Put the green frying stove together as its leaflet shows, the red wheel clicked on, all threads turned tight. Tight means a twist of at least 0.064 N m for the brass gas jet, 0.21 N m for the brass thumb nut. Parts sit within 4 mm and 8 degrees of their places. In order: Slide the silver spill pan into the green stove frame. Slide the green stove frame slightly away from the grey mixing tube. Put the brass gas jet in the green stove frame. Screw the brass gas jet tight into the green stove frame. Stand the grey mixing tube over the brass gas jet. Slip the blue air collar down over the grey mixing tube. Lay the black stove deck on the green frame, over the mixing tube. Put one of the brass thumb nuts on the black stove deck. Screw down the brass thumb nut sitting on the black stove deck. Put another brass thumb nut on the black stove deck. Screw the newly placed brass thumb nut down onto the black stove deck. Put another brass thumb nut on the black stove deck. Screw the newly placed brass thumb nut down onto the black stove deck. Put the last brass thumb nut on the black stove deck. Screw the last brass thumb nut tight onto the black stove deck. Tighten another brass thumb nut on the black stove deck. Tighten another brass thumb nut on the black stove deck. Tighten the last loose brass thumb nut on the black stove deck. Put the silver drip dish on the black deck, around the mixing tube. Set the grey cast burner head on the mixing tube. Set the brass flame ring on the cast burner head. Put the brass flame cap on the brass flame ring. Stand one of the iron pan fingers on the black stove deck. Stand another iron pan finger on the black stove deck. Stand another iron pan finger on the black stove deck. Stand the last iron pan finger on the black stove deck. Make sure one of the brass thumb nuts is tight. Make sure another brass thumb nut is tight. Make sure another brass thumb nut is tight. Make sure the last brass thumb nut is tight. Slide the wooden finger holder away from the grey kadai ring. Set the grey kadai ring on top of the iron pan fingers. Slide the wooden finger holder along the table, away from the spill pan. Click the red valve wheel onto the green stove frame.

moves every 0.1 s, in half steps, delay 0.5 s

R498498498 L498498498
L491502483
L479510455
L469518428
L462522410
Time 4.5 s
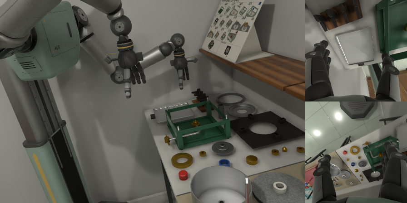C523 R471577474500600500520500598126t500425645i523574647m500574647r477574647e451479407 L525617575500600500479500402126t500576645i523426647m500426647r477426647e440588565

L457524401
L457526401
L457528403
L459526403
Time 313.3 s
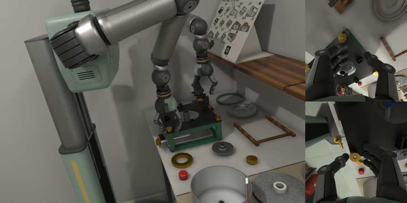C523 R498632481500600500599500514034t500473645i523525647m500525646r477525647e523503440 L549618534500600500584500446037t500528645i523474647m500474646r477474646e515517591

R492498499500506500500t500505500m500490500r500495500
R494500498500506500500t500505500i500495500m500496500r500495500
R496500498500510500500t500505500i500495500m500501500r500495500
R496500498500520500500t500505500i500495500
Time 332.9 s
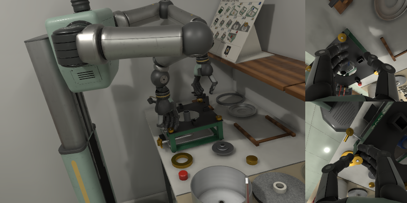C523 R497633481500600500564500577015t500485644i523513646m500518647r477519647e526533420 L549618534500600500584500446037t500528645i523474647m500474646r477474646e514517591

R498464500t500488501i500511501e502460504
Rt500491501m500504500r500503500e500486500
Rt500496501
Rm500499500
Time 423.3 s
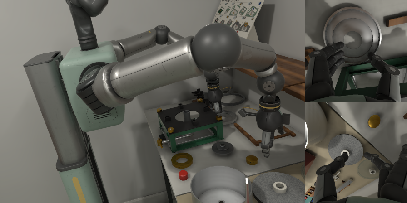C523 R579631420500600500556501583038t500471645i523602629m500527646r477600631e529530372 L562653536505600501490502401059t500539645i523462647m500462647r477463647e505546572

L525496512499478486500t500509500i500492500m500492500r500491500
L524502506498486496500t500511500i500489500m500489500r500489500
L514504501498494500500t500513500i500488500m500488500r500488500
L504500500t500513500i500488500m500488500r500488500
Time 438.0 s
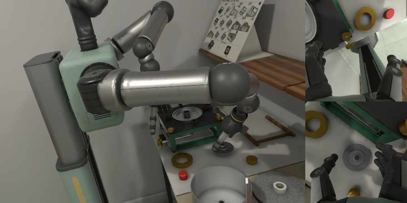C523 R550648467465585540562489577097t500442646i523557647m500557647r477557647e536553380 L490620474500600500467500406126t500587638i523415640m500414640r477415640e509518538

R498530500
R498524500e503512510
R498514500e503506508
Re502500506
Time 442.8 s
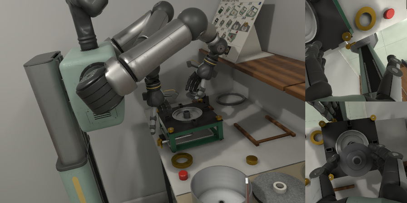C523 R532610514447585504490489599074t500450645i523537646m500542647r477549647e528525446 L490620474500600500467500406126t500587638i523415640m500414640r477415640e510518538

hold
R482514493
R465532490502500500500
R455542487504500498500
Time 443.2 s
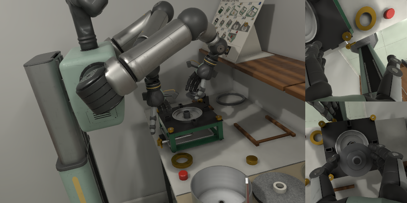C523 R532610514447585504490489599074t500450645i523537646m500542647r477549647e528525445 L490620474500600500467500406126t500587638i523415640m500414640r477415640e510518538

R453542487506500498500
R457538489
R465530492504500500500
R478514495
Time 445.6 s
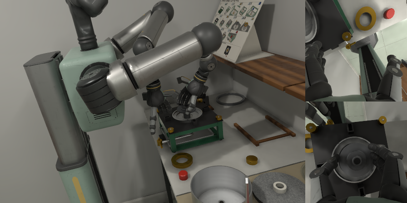C523 R519625512448585508490485598074t500450645i523537646m500542647r477549647e536536435 L490620474500600500467500406126t500587638i523415640m500414640r477415640e510518538

R498502500
hold
hold
R500498498
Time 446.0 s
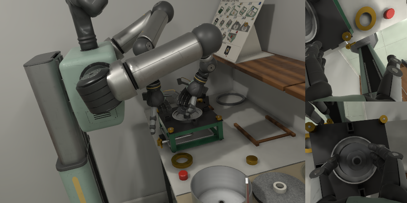C523 R519627512448585508490485598074t500450645i523537646m500542647r477549647e536538435 L490620474500600500467500406126t500587638i523415640m500414640r477415640e510518538

Rt500507500m500496499r500492500
R498498498t500502500m500498500r500497500
Rt500499500m500501500r500501500
Ri500501500
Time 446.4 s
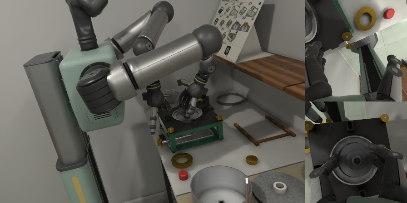C523 R519628512448585508490485598074t500450645i523537646m500542647r477549647e536538436 L490620474500600500467500406126t500587638i523415640m500414640r477415640e510518538

Rt500499500i500502500m500502500r500501500
Rt500499500r500501500
Rt500496500i500504500m500504500r500503500
Rt500494500i500509500m500509500r500507500
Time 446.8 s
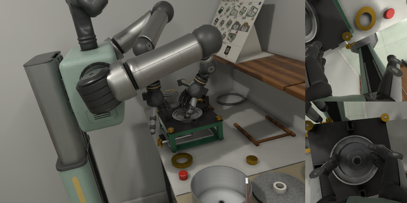C523 R519628512448585508490485598075t500450645i523537646m500542647r477550647e536538436 L490620474500600500467500406126t500587638i523415640m500414640r477415640e510518538

Rt500492500i500516500m500512500r500509500
Ri500516500m500511500
Rt500497500i500512500r500503500
hold
Rr500498500
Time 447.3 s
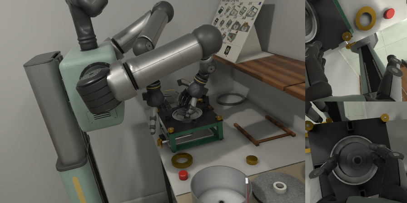C523 R519628512448585508490485598082t500446645i523540646m500546647r477554647e536538435 L490620474500600500467500406126t500587638i523415640m500414640r477415640e510518538

Rr500497500
hold
R498486498
R498472498
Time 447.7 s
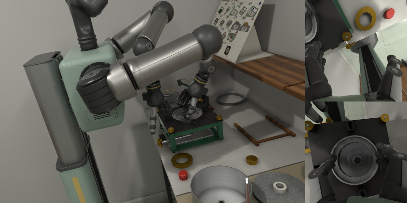C523 R519628512448585508490485598097t500442645i523556646m500557647r477560647e536538435 L490620474500600500467500406126t500587638i523415640m500414640r477415640e510518538

R498462500e494472498
R498462500
R498474498
hold
hold
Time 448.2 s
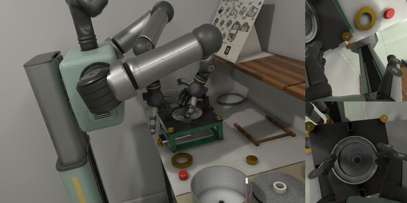C523 R519625512448585508490485598097t500442645i523557646m500557647r477558647e536536435 L490620474500600500467500406126t500587638i523415640m500414640r477415640e510518538

hold
hold
L496468500
L496436500
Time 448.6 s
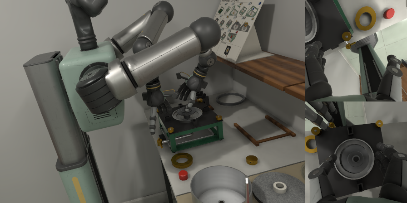C523 R519620511448585508490485598097t500442645i523557646m500557647r477558647e535532434 L490620474500600500467500406126t500587638i523415640m500414640r477415640e510518538

L496412502
L498398500
L498392498
L498392498e446440530
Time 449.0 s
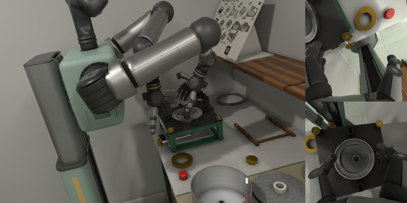C523 R519620511448585508490485598097t500442645i523557646m500557647r477558647e535532434 L490618474500600500467500406126t500587638i523415640m500414640r477415640e509516538

L498394500e428428525
L498396498e427434521
L498414498
L498436498
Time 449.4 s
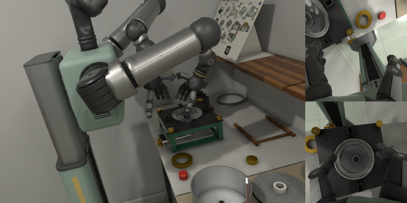C523 R519620512448585508490485598097t500442645i523557646m500557647r477558647e535532434 L490596474501600499467500406126t500587638i523415640m500414640r477415640e500505545

L500466498
L500490498
hold
hold
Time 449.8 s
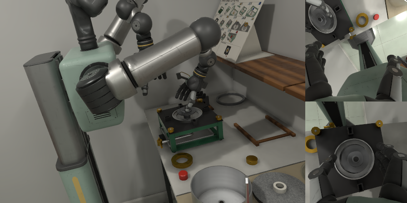C523 R519620512448585508490485598097t500442645i523557646m500557647r477558647e535533434 L489575474500600499467499406126t500587638i523415640m500414640r477415640e486492550

hold
hold
hold
L498500496
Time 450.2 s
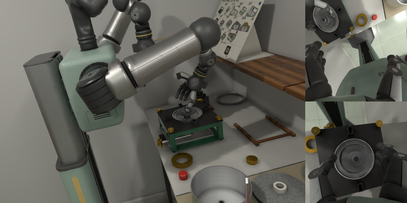C523 R519620512448585508490485598097t500442645i523557646m500557647r477558647e535533434 L490570474500600499467499406126t500587638i523415640m500414640r477415640e483490550

hold
L498500498
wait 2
B496500500
B484500499
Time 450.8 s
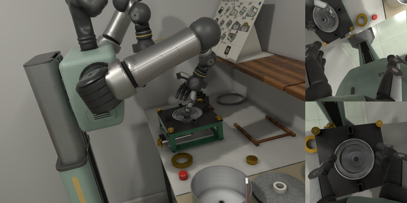C523 R519620512448585508490485598097t500442645i523557646m500557647r477558647e535533434 L490570474500600499467499406126t500587638i523415640m500414640r477415640e484490550

B472499497
B468499497
B475499498
hold
hold
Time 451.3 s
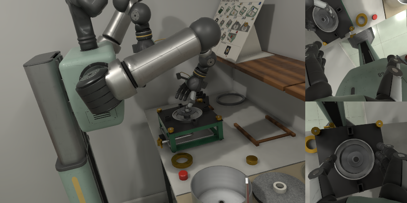C523 R518620511447585508490485598097t500442645i523557646m500557647r477558647e532532434 L488571474499600499467499406126t500587638i523415640m500414640r477415640e481490549

hold
hold
hold
hold
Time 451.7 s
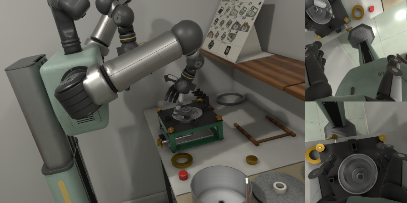C523 R504619507449585508490485598097t500442645i523557646m500557647r477558647e522532431 L474570470501600500466500406126t500587638i523415640m500414640r477415640e471490547

hold
hold
hold
hold
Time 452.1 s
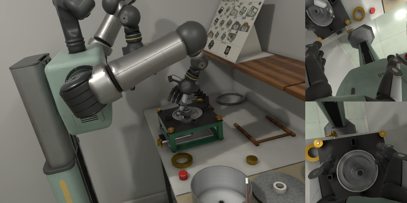C523 R509620508447585508490485598097t500442645i523557646m500557647r477558647e523533431 L479571471499600499466499406126t500587638i523415640m500414640r477415640e472490547

Rt500497500i500503500m500503500r500502500 L512496531500492500500e470490534
R494498494502498498500i500504500r500503500 L525492567500484498500e456494565
R488502475507486491500t500497500i500503500 L536488596500478496500e449502580
R483510449513470485500 L545490609502476498500e439502576
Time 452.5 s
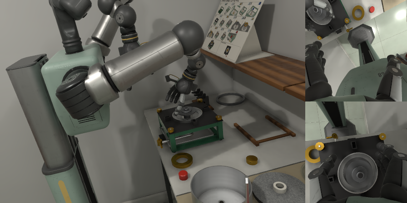C523 R507620508448585508490485598097t500442645i523557646m500557647r477558647e522533431 L478571471500600499466499406126t500587638i523415640m500414640r477415640e472490547

R479516425519456479500 L551492609504476498500e438498560
R476520409520448475500 L555494605508478495500e445494540
R474524406520444473500 L561498600512480497500e459490517
R472528408518444473500 L565504596514484499500e474486496
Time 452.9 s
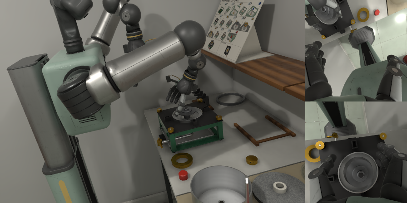C523 R507620506450586508486483597102t500439645i523560647m500559647r477560647e523532428 L483569484501600499476500403126t500587638i523415640m500414640r477415640e464489558

R476536411516444475500 L573512595514488501500e499492490
R480544413514442475500 L577520595512490503500e515494483
R495550418510448475500 L580528593508492503500e521498483
R507556421506456474500 L582534589502492502500e530510492
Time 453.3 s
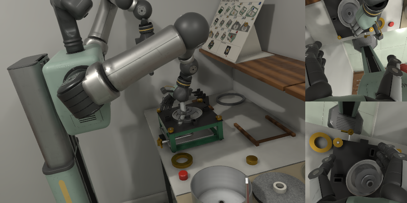C523 R502625488464593505448475582103t500439645i523560647m500559647r477560647e523525414 L495569508502600503493503400126t500587638i523415640m500414640r477415640e452489568

R524562432500468474500 L582540581498488500500
R533568448498478476500 L585544574494484496500
R528564470495488482500e520554505 L589550568492480495500e555550520
R517554487493496488500e521558511 L588552562490480495500
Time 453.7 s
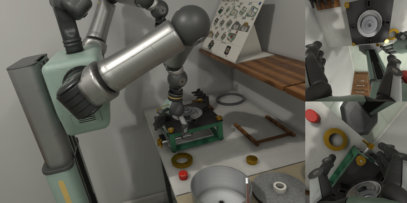C523 R500635469481598504415481549103t500439645i523560647m500559647r477560647e522521404 L512573529498599510500510401126t500587638i523415640m500414640r477415640e453488566

R506530498 L575546549492482497500
R500510498 L556536534494486496500
R498498498 L529518516498492496500
hold
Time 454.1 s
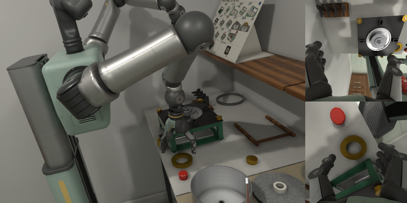C523 R506649458497600501406497533103t500439645i523560647m500559647r477560647e525528403 L530583546498600505512505401126t500587638i523415640m500414640r477415640e462495570

hold
hold
hold
hold
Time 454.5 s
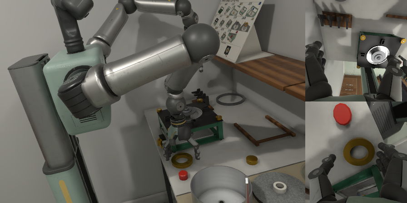C523 R508654457499600500406499533103t500439645i523560647m500559647r477560647e526533404 L543591555499600499523499403126t500587638i523415640m500414640r477415640e470503571

hold
L498496496
R500498498
hold
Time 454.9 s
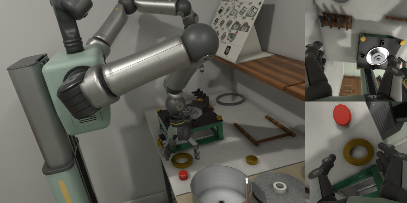C523 R507653457499600500406499533103t500439645i523560647m500559647r477560647e526533404 L543591555500600500523500403126t500587638i523415640m500414640r477415640e470503571

hold
hold
R492504507
R489512513
R493526511500500498500e511536507
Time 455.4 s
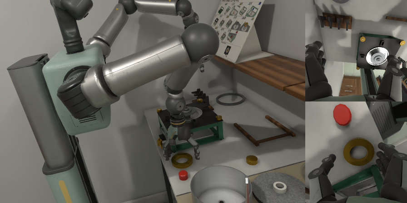C523 R508653457499600500406499533103t500439645i523560647m500559647r477560647e526533404 L543591555500600500523500403126t500587638i523415640m500414640r477415640e470503571

R496532502e512552495
R498522498e507536491
hold
R498500498m500501500
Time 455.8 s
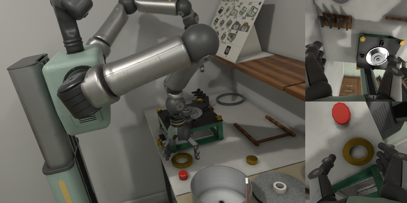C523 R507655459499600500406499533103t500439645i523560647m500559647r477560647e526534406 L543591555500600500523500403126t500587638i523415640m500414640r477415640e470503571

hold
hold
hold
Rt500504500i500496500m500497500r500497500
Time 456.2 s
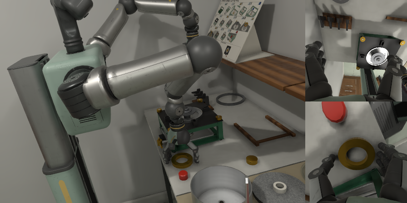C523 R507659459500600500406500533104t500439645i523560647m500560647r477561647e528541406 L543591555500600500523500403126t500587638i523415640m500414640r477415640e470503571

Rt500507500i500493500m500494500r500493500
Rt500511500i500490500m500490500r500490500 L498498498
Rt500510500i500489500m500488500r500488500
Rt500508500i500495500m500488500r500488500
Rt500506500i500495500m500495500r500495500
Rt500494500i500496500m500501500r500495500
